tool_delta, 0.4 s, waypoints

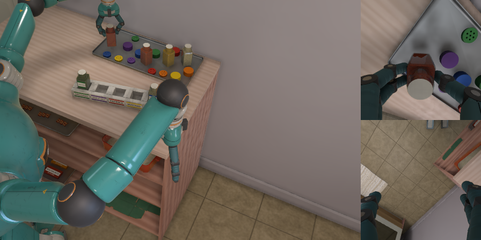R 28 797 556, 0 100 0, -33 0 95, 126, tips 0 -75 146, 12 74 147, -12 74 147. L -236 961 1323, 0 100 0, 98 0 21, 38, tips 0 27 145, 12 -27 147, -12 -27 146. Base. Camera 1947, 6 76 65, 100 -8 0

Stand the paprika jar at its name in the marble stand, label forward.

R500500500 L371500474499500446485t500480493i500516496m500516496 B500500500
